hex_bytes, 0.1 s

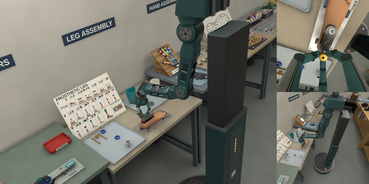R -108 1004 1428, 0 100 -1, 57 0 -82, 19, tips 0 -16 152, 16 9 152, -16 9 152. Base. Camera 1119, -7 50 86, 99 14 0

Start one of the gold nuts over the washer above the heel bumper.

7FD7FD815800800800F8C8007F480C800800800800800800800800800
